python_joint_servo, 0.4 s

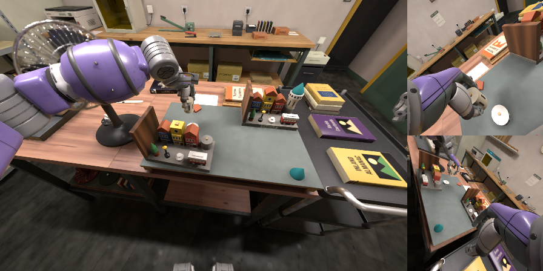R joints 120 106 -73 112 111 -81 -19, 329 -430 281, 0 0 -100, 88 48 0, 46, tips 15 16 124, 23 78 126, 7 77 125, -10 40 66. L joints 104 34 -82 98 57 -72 53, 573 59 154, 1 0 -100, -97 24 -1, 31, tips 15 -24 124, 25 -70 125, 7 -70 125, -10 -41 57. Torso joints 479. Base. Head 0 49. Camera 140 0 466, 66 0 -75, 0 -100 0
right.servo_j([2.099, 1.854, -1.271, 1.963, 1.937, -1.416, -0.333])
right.gripper.move(0.046)
right.move_thumb(0.015, 0.016, 0.124)
right.move_index(0.023, 0.078, 0.126)
right.move_middle(0.007, 0.077, 0.125)
right.move_ring(-0.010, 0.040, 0.066)
left.servo_j([1.819, 0.593, -1.437, 1.716, 0.988, -1.251, 0.931])
left.gripper.move(0.031)
left.move_thumb(0.015, -0.024, 0.124)
left.move_index(0.025, -0.070, 0.125)
left.move_middle(0.007, -0.070, 0.125)
left.move_ring(-0.010, -0.041, 0.057)
torso.move(0.479)
base.move(0.000, 0.000, 0.000)
head.move(-0.002, 0.849)

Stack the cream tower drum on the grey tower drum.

right.servo_j([2.100, 1.853, -1.268, 1.963, 1.937, -1.418, -0.332])
right.gripper.move(0.047)
right.move_middle(0.006, 0.078, 0.125)
right.move_ring(-0.010, 0.040, 0.065)
left.servo_j([1.875, 0.624, -1.405, 1.979, 1.119, -1.264, 0.833])
left.gripper.move(0.017)
left.move_thumb(0.019, -0.063, 0.108)
left.move_index(0.022, -0.049, 0.119)
left.move_middle(0.006, -0.049, 0.116)
left.move_ring(-0.010, -0.043, 0.055)
